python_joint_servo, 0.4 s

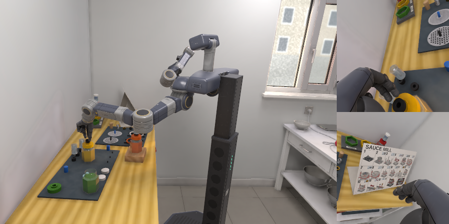R joints -36 103 47 110 -80 -115 -67, 416 -264 402, 0 0 -100, 100 0 0, 96, tips 15 -12 123, 21 106 124, 4 106 125, -13 107 122, -28 104 102. L joints 79 81 -85 70 103 -62 -41, 513 475 152, 0 0 -100, -90 43 0, 34, tips 15 -22 125, 24 -71 125, 6 -72 125, -10 -41 66, -22 -39 60. Torso joints 637. Base. Camera -525 1395 739, 48 -83 -30, -86 -51 6
right.servo_j([-0.630, 1.803, 0.815, 1.912, -1.398, -2.014, -1.174])
right.gripper.move(0.096)
right.move_thumb(0.015, -0.012, 0.123)
right.move_index(0.021, 0.106, 0.124)
right.move_middle(0.004, 0.106, 0.125)
right.move_ring(-0.013, 0.107, 0.122)
right.move_little(-0.028, 0.104, 0.102)
left.servo_j([1.387, 1.414, -1.486, 1.226, 1.800, -1.079, -0.708])
left.gripper.move(0.034)
left.move_thumb(0.015, -0.022, 0.125)
left.move_index(0.024, -0.071, 0.125)
left.move_middle(0.006, -0.072, 0.125)
left.move_ring(-0.010, -0.041, 0.066)
left.move_little(-0.022, -0.039, 0.060)
torso.move(0.637)
base.move(0.000, 0.000, 0.000)

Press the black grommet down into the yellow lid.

right.servo_j([-0.630, 1.801, 0.817, 1.911, -1.396, -2.013, -1.173])
left.servo_j([1.426, 1.401, -1.492, 1.243, 1.803, -1.081, -0.732])
left.move_middle(0.006, -0.071, 0.125)
left.move_little(-0.021, -0.039, 0.059)
